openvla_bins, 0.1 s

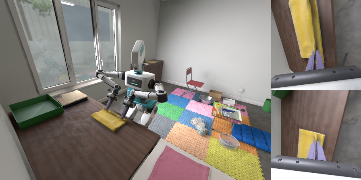R -302 202 1188, -42 90 -14, 45 34 83, 5. L -123 263 1066, -42 90 -15, 45 35 82, 5. Base. Camera 1478, 3 -91 -41

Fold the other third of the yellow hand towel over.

128 127 127 127 128 128 40 128 127 127 128 128 128 34 128 128 128
